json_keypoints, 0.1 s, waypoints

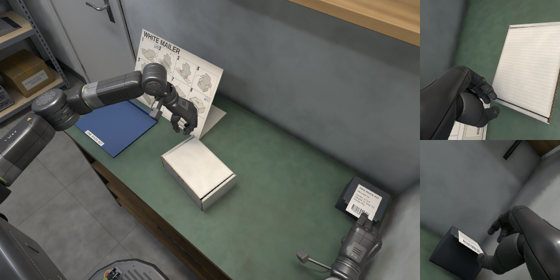R 693 -523 109, 85 -2 -53, 53 5 85, 24, tips 15 20 124, 15 74 126, 6 44 74, -10 41 66, -21 39 60. L 591 77 161, -12 19 -97, -61 76 22, 11, tips 15 -34 124, 21 -59 125, 4 -60 126, -12 -60 122, -28 -62 109. Base. Camera 221 -351 862, 46 38 -81, 63 -77 0
{"right": {"points": [591.1, -521.1, 172.4, 681.4, -524.4, 90.4, 704.5, -522.4, 127.5], "thumb": [15.2, 20.0, 124.4], "index": [14.9, 74.1, 125.5], "middle": [6.3, 43.5, 74.3], "ring": [-9.8, 40.5, 66.0], "little": [-21.2, 39.3, 59.5]}, "left": {"points": [605.5, 54.1, 278.3, 581.8, 88.4, 164.7, 600.3, 65.1, 157.9], "thumb": [14.9, -34.0, 124.5], "index": [20.8, -59.4, 125.5], "middle": [4.1, -59.7, 125.8], "ring": [-12.4, -59.6, 121.9], "little": [-27.7, -62.0, 109.1]}, "base": [0.0, 0.0, 0.000]}

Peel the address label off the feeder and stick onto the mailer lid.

{"right": {"points": [615.6, -522.6, 141.2, 711.2, -526.1, 67.1, 727.0, -524.6, 94.0], "thumb": [15.2, 32.0, 122.4], "index": [15.9, 63.1, 123.5], "middle": [6.3, 43.5, 72.3], "ring": [-9.8, 40.5, 65.0], "little": [-21.2, 39.3, 58.6]}, "left": {"points": [606.6, 54.1, 277.6, 582.9, 88.3, 164.1, 601.2, 65.1, 157.3], "index": [20.8, -59.9, 125.6], "middle": [4.1, -59.6, 125.8], "ring": [-12.4, -59.5, 121.1], "little": [-27.6, -62.0, 109.2]}, "base": [-0.4, 0.1, 0.000]}
